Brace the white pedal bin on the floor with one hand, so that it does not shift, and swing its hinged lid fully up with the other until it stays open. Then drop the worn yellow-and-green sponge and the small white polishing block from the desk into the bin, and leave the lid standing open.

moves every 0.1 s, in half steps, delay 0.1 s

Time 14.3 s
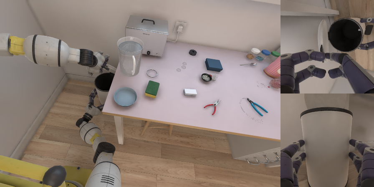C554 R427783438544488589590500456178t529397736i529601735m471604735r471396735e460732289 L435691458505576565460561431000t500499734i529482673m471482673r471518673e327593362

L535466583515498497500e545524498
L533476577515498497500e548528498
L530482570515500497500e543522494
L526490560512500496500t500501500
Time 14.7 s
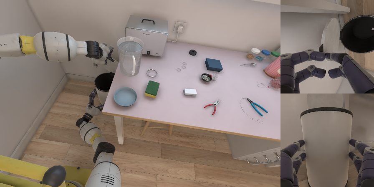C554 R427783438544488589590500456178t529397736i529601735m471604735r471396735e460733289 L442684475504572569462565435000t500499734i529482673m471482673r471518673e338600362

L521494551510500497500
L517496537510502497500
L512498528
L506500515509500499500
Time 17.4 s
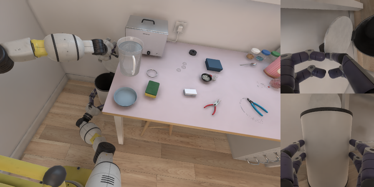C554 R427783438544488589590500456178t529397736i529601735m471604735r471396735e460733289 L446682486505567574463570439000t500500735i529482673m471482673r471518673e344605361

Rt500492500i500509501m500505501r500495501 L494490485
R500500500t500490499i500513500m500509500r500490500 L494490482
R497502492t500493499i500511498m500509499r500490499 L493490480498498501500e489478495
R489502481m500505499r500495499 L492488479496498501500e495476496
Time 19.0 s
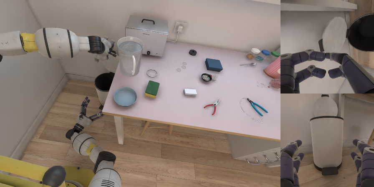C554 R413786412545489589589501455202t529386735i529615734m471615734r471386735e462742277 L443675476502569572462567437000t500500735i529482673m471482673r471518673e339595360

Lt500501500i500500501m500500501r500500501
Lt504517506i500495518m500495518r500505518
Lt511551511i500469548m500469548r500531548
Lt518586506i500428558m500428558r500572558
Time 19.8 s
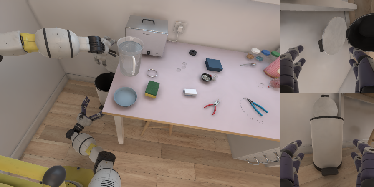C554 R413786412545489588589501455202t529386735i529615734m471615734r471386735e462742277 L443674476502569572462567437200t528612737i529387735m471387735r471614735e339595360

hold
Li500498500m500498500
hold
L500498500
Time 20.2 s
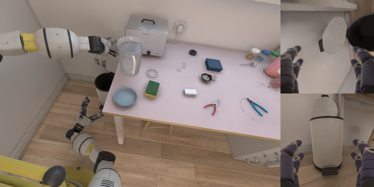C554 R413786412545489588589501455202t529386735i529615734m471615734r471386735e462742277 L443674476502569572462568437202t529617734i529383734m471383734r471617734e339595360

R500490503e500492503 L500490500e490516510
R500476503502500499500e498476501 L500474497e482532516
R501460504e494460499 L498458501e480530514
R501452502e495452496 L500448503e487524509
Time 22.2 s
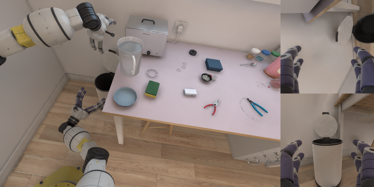C554 R413747412545488589589501455202t529386735i529615734m471615734r471386735e455699274 L443636476502570571462567436202t529617734i529383735m471383735r471617734e341599357

hold
hold
R500496500
Rt500503500i500497500m500497500r500502500
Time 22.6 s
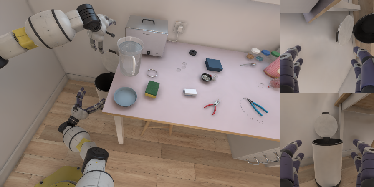C554 R413748412545488589589501455202t529386735i529615734m471615734r471386735e456699274 L443636476502569572462567437202t529617734i529383735m471383735r471617734e341601357

R501498487502496499500t500512500i500487500m500487500r500512500
R500494468503490498500i500487500r500512500
R501492446507482495500t500509500i500488500m500488500r500511500
R502490430513476494500t500505500i500488500m500488500r500511500e610524471
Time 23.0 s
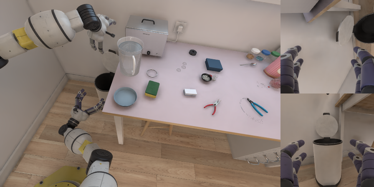C554 R412746406539487591592500461177t529398735i529600734m471601735r471399735e467703270 L443636476502569572462568437202t529617734i529383735m471383735r471617734e341601357

R504486419516470491500t500505500i500488500m500488500r500511500e620516476
R506482408517466490500t500505500i500488500m500488500r500511500e628510473
R508478401518466487500t500507500i500488500m500488500r500511500e625500472
R509474403520466486500t500508500i500488500m500488500r500511500e615490479 L500500500
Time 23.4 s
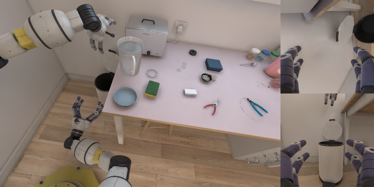C554 R412743386515479597599497484154t529406735i529585734m471585735r471412735e495706264 L443636476502569572462568437202t529617734i529383735m471383735r471617734e341601357

R514468406522466487500t500509499i500488500m500488500r500511500e612480485
R517466407522468487500t500509499i500488500m500488500r500511500e607474488
R520462407521468485500t500510500i500488500m500488500r500512500e605466492
R521458412521468485500t500510500i500488500m500488500r500512500e601456497
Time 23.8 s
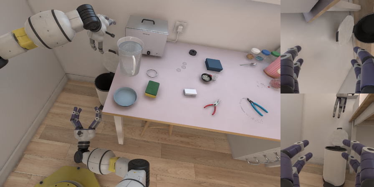C554 R414735366489468594599488507127t529418734i529570734m471570735r471426735e520700260 L443637476502569572462568437202t529617734i529383735m471383735r471617734e341601357

R525456411523466484500t500510500i500488500m500488500r500512500e599448498
R528452411523466484500t500510500i500489500m500489500r500512500e598442499
R530448415522468482500t500510500i500495500m500495500r500510500e597434502
R532444421522468482500t500512500i500496500m500496500r500505500e591428504
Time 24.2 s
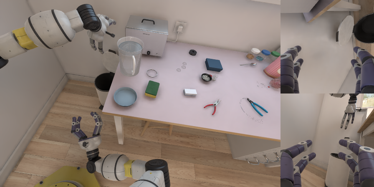C554 R419724346464462585593474528101t529431734i529557734m471557735r471441735e543687259 L443636476502569572462568437202t529617734i529383735m471383735r471617734e341601357

R536440423522468482500t500512500r500504500e592418501
R537438425522468482500t500501500i500497500m500497500r500503500e589412501
R539436428522468482500t500502500i500493499m500493499r500508499e586404500
R543434430521468481500i500499500m500499500r500501500e583398495
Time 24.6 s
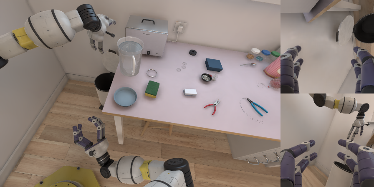C554 R425711329441460570580458543090t529438734i529554734m471554734r471446735e564668258 L443637476502569572462568437202t529617734i529383735m471383735r471617734e341601357

R547428432521468481500t500505500i500497500m500497500r500503500e585386489
R547426435519468479500t500504500i500504500m500504500r500497500e579380483
R549426441519470479500i500503500m500503500e574378477
R546428448519472482500r500497500e564386466
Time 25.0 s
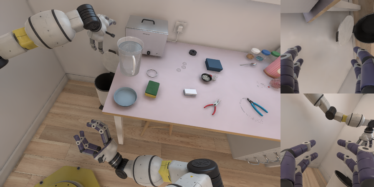C554 R435696314423465553562441552085t529444735i529555734m471555734r471446734e582643252 L443636476502569572462568437202t529617734i529383735m471383735r471617734e341601357

R547428452519472482500e562400439
R550426457518472480500e562410407
R553426457517474478500e558416388
R554426462515476477500e546424382
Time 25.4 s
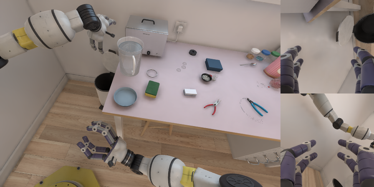C554 R445681303410474535542428555086t529444735i529555734m471556734r471444734e596622232 L443636476502569572462568437202t529617734i529383735m471383735r471617734e341601357

R556422465515476477500e536430379
R556426472514478478500e523444388
R555428478512478479500e515450404
R555428481511480477500e507454414
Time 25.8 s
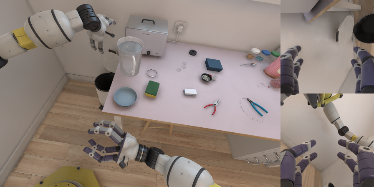C554 R456666296403490520520417553086t529444735i529556734m471556734r471444734e602608205 L443636476502569572462568437202t529617734i529383735m471383735r471617734e341601357

R557424484513480476500e504454423
R558424488511480475500e500466431
R566418493512480472500
R571416496511480467500
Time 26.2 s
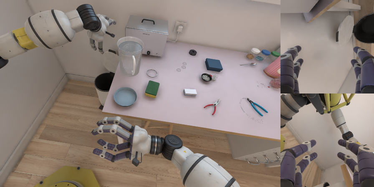C554 R469651292401510508495412548086t529444735i529556734m471556734r471444735e602601187 L443637476502569572462568437202t529617734i529383735m471383735r471617734e341601357

R568420503510482469500
R568422513510484469500
R564428521507484468500
R564432528506486467500
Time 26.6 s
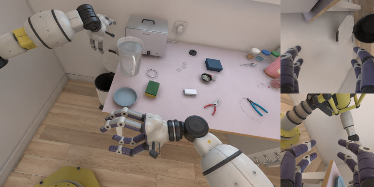C554 R484635294406534499468414541086t529444735i529556734m471556734r471444735e602598183 L443636476502569572462568437202t529617734i529383735m471383735r471617734e341601357

R565434537506488467500
R562442542505488465500
R560448550503490463500
R556454558503492463500e497444586
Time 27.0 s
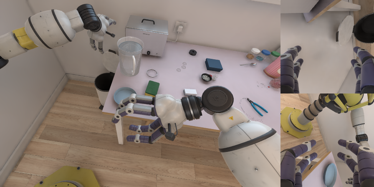C554 R499624302419558495444425535086t529444735i529556734m471556734r471444735e602591195 L443637476502569572462567436202t529617734i529383735m471383735r471617734e341601357

R555460564502492462500e495438589
R554464572501494460500
R548472578501496460500
R544482579501498460500
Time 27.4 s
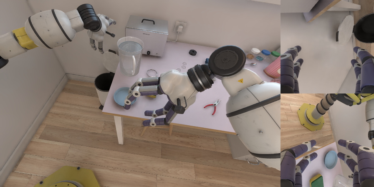C554 R511617316437578492425442532086t529444735i529556734m471556734r471444735e600579214 L443636476502569572462567436202t529617734i529383735m471383735r471617734e342601357

R541486586500498458500e472434596
R539490590500498458500e464430601
R535498598500498456500e456432605
R532508597502500457500e451438601
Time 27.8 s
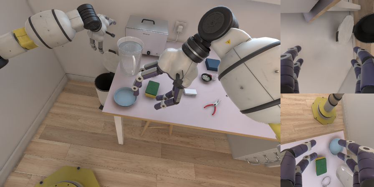C554 R521616335461592490411466530086t529444735i529556734m471556734r471444735e593566235 L443636476502569572462567436202t529617734i529383735m471383735r471617734e342601357

R529510600502500457500
R526512599502500457500
R520512584501500463500
R515512566504500470500
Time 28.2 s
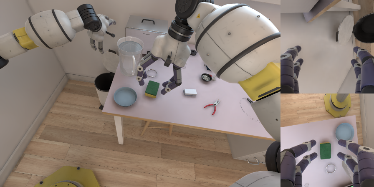C554 R528619355486598488405490530086t529444734i529556734m471556734r471444735e581556257 L443636476502569572462567436202t529617734i529383735m471383735r471617734e342601357

R510506535504500482500
hold
R501500502
R501500502
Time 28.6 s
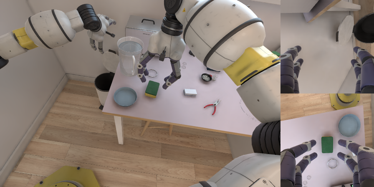C554 R529620359494599489405497530086t529444735i529556734m471556734r471444735e578554261 L443636476502569572462568437202t529617734i529383735m471383735r471617734e341601357

R501504502
R500520500
R500540500
R500556500
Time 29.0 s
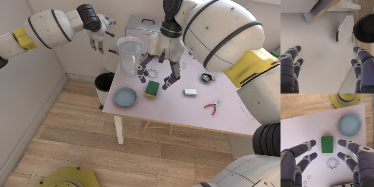C554 R529624360494599489405497530086t529444734i529556734m471556734r471444735e579556260 L443636476502569572462568437202t529617734i529383735m471383735r471617734e341601357

R498560501e508516497
R498552501
R500542500
R500536497
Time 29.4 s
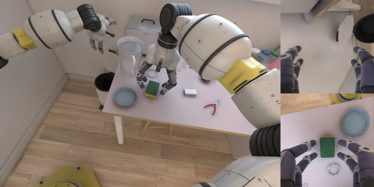C554 R529636360494599489405498530086t529444735i529556734m471556734r471444735e580559261 L443636476502569572462568437202t529617734i529383735m471383735r471617734e341601357

R500526500
R500510500
R500502500
hold
